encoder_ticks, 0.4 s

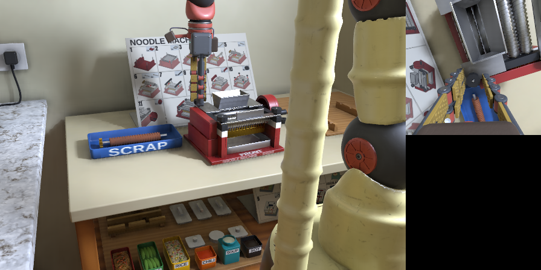R joints -11 10 25 85 1 60 112, 600 112 131, -1 2 -100, -98 21 1, 35. Torso joints 120. Camera -359 430 432, 87 -30 -38, -32 -95 0
1927,2158,2331,3021,2061,2731,3321,35,120

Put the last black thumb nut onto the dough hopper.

1944,2145,2302,3003,2060,2791,3294,35,120
